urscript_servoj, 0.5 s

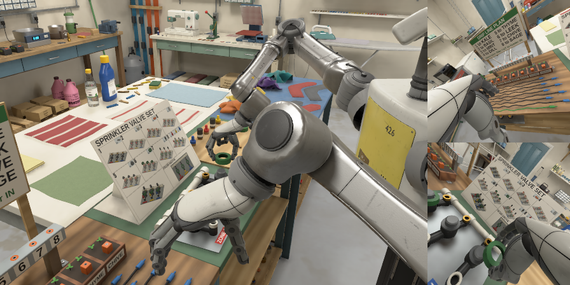R joints 91 93 -105 131 -131 54 -95, 483 -353 959, 0 0 -100, 98 -18 0, 50, tips 13 17 134, 26 83 135, 7 83 135, -11 46 60. L joints 57 87 -33 133 76 -83 61, 560 333 1179, 0 0 -100, -100 0 0, 104, tips 9 10 133, 25 -112 135, 7 -113 135, -11 -113 131. Torso joints 732. Base. Camera 560 716 1567, -4 -89 -46, -100 4 1
servoj([1.5853, 1.6276, -1.8367, 2.2902, -2.2792, 0.9490, -1.6633]) # right
rq_move(133) # right
set_thumb([0.013, 0.017, 0.134]) # right
set_index([0.026, 0.083, 0.135]) # right
set_middle([0.007, 0.083, 0.135]) # right
set_ring([-0.011, 0.046, 0.060]) # right
servoj([0.9924, 1.5122, -0.5729, 2.3189, 1.3182, -1.4565, 1.0719]) # left
rq_move(0) # left
set_thumb([0.009, 0.010, 0.133]) # left
set_index([0.025, -0.112, 0.135]) # left
set_middle([0.007, -0.113, 0.135]) # left
set_ring([-0.011, -0.113, 0.131]) # left
set_torso([0.732])
set_base([0.000, 0.000, 0.0000])

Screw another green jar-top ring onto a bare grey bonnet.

servoj([1.6285, 1.3346, -1.8087, 2.1946, -2.2539, 0.8784, -1.7379]) # right
rq_move(170) # right
set_thumb([0.014, 0.050, 0.126]) # right
set_index([0.024, 0.066, 0.132]) # right
set_middle([0.006, 0.067, 0.131]) # right
servoj([0.9953, 1.5137, -0.5704, 2.3187, 1.3235, -1.4579, 1.0714]) # left
set_torso([0.730])
